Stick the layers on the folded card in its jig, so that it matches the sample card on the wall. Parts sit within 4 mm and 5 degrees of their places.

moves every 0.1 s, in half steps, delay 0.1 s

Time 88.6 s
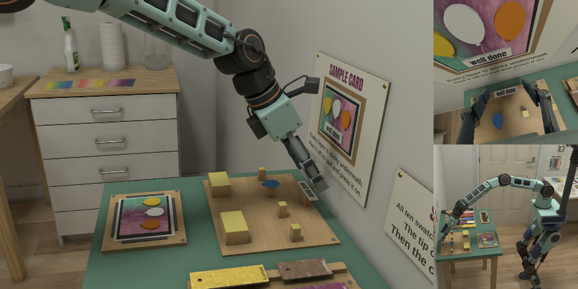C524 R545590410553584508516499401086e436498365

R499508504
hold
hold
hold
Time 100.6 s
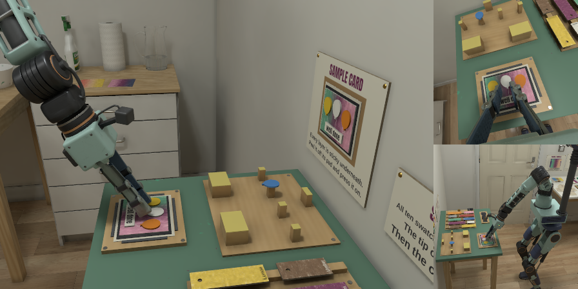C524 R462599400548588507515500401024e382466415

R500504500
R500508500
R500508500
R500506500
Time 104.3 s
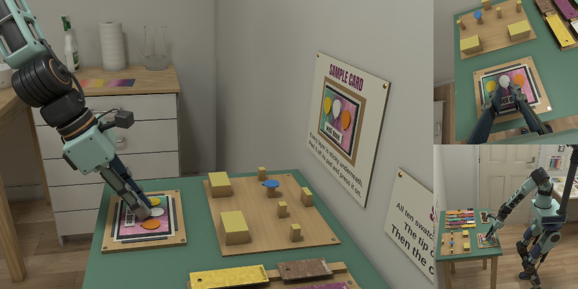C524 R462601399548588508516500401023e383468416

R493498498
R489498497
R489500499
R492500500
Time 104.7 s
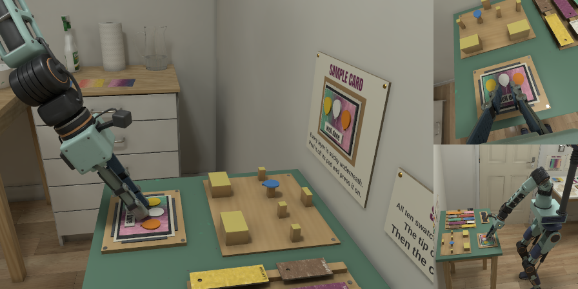C524 R461600399547588507516500401024e382467416

R495500497
R498500499
R498500499
hold
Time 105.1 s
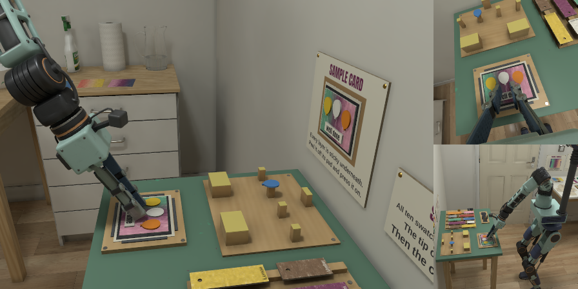C524 R459600399548588508516500401024e381467416

hold
R500500500
R502496499
R502484499
R501468502
R501448502
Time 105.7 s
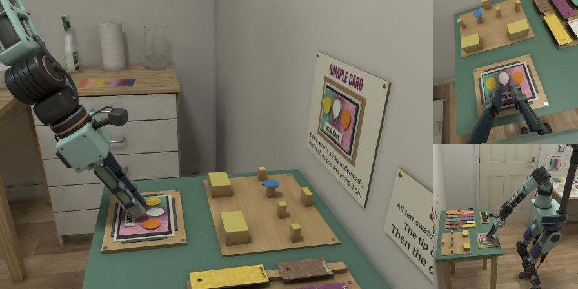C524 R460598399547588507516500401024e380463413

R500436500500500500516
R501444498
R500462500500500500536
R499474502
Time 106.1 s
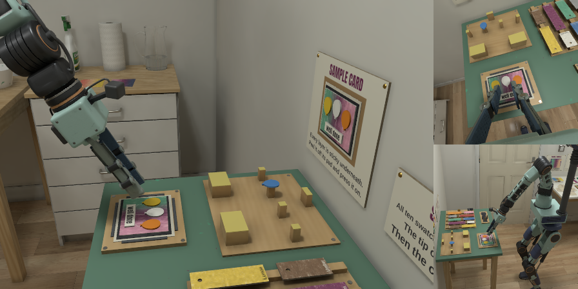C524 R460586398548588508515500401041e378451401

R500476500501500502535
R502478499
R504478499500500500535
R502482501
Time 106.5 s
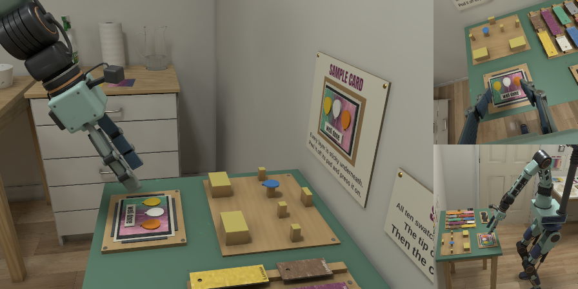C524 R460581398547588507515500401087e378445393

R502482501500500500533
R506484500501500502500
R506488500501500502526
R509492502
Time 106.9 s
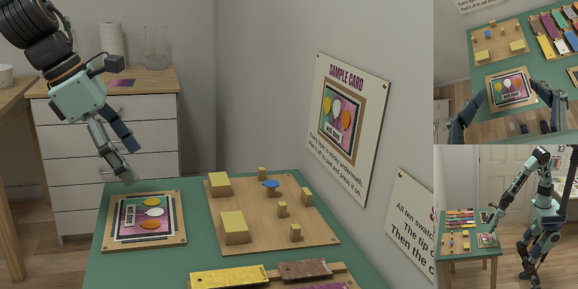C524 R461577398547588507515500401130e381442384

R505496503
hold
hold
R500500500
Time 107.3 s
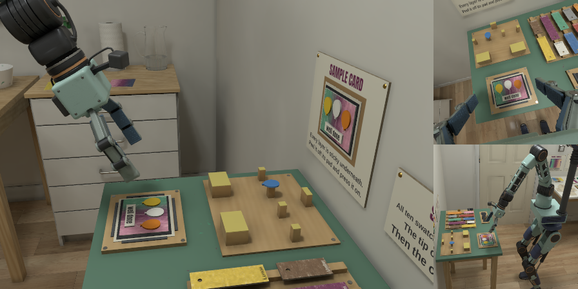C524 R462576399546588507515500401138e382441381

hold
hold
hold
hold
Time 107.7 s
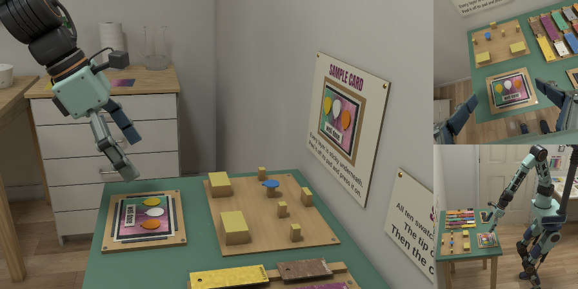C524 R462576399546588508515500401138e382441381

hold
hold
hold
hold
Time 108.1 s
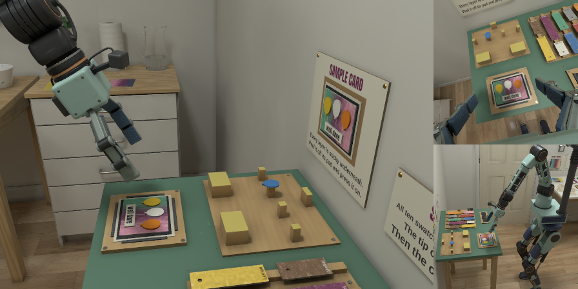C524 R462576399546588508515500401138e382441381

hold
hold
hold
hold
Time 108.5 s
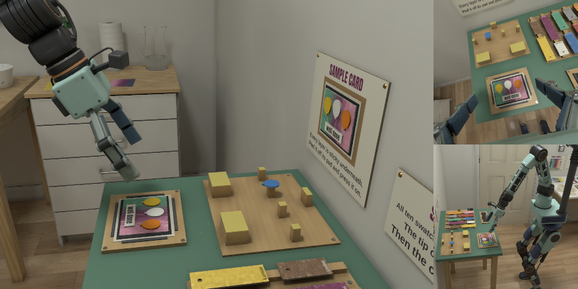C524 R462576399546588508515500401138e382441381

done
